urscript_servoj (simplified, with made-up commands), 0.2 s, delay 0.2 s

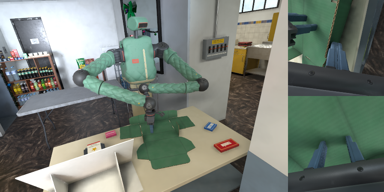R joints 85 28 -111 98 82 -68 -2, 741 -32 15, 0 0 -100, 97 -26 0, 42. L joints 56 29 -86 126 25 -98 1, 597 -28 64, 54 0 -84, -84 -3 -54, 0. Torso joints 844. Base. Camera 1653 -169 676, -91 10 -39, 15 98 -10
right: servoj([1.4896, 0.4830, -1.9321, 1.7189, 1.4243, -1.1866, -0.0287])
right: rq_move(158)
left: servoj([0.9837, 0.5018, -1.5007, 2.2013, 0.4410, -1.7149, 0.0262])
left: rq_move(255)
set_torso([0.844])
set_base([0.000, 0.000, 0.0000])

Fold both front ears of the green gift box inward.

right: servoj([1.5670, 0.5797, -1.9051, 1.8348, 1.4684, -1.2435, 0.3594])
left: servoj([0.8424, 0.5586, -1.2713, 2.2860, 0.6066, -1.8744, 0.4530])
left: rq_move(227)
set_torso([0.846])
set_base([0.000, 0.000, -0.0005])
